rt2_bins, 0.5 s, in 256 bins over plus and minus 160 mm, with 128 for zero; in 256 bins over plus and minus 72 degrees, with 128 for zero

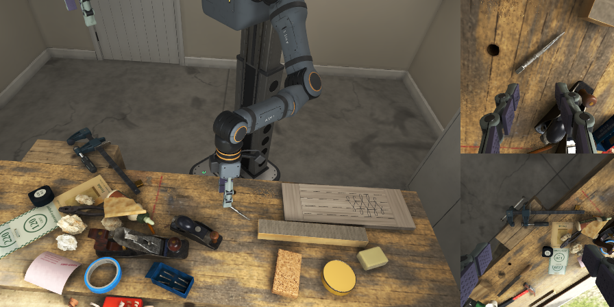R 607 32 459, 0 0 -100, 0 100 0, 106. L 495 472 77, 11 7 -99, 46 88 12, 46. Camera 848 870 790, -47 -51 -72, -76 65 3

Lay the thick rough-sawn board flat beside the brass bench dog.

0 128 128 128 128 128 128 0 83 210 134 142 160 117 144
